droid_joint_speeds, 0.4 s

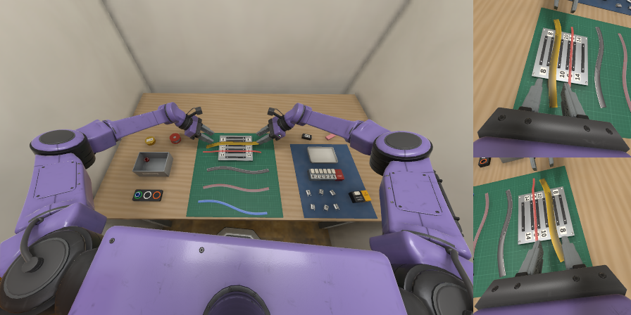R joints 86 26 63 62 134 60 -105, 593 -66 68, -6 68 -74, 100 9 0, 39. L joints 81 47 73 75 122 58 -99, 578 176 66, 6 -68 -73, -100 -8 0, 38. Torso joints 766. Base. Head 5 60. Camera 117 6 683, 50 4 -86, 9 -100 0

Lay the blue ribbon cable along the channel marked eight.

[0.22, 0.45, -0.17, 0.87, -0.01, -0.36, 0.19, 0.53, 0.08, 0.44, -0.09, 0.73, -0.13, -0.27, 0.30, 0.53, -0.005, 0.000, 0.000, 0.000, 0.00, 0.00]
